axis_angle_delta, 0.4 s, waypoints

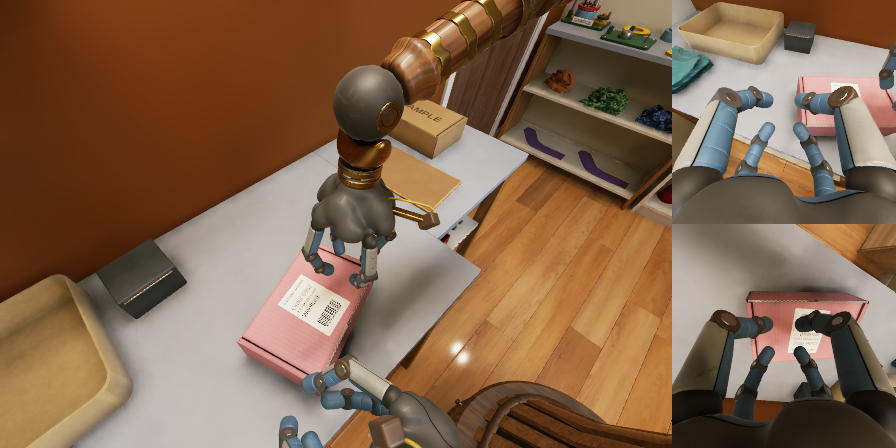R 665 117 156, -3 14 -99, 48 87 11, 51, tips 0 -35 179, 35 0 179, 0 35 179, -35 0 179. L 549 329 175, 86 21 -47, 49 -60 63, 50, tips 0 35 179, 35 0 179, 0 -35 179, -35 0 179. Base. Camera 485 357 623, 42 -48 -77, -76 -64 -1

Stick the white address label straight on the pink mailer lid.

right position: 0.6 -8.8 3.2; rotation: 0.92 0.30 -0.23 10.3; gripper: 5.1; thumb: 0.0 0.0 0.0; index: -0.1 0.0 0.0; middle: 0.0 0.0 0.0; ring: 0.0 0.0 0.0
left position: -0.3 4.3 1.7; rotation: 0.65 -0.29 -0.70 0.6; gripper: 5.0; thumb: 0.0 0.0 0.0; index: 0.0 0.0 -0.1; middle: 0.0 0.0 0.0; ring: 0.0 0.0 0.0
base: 0.1 0.1 0.0
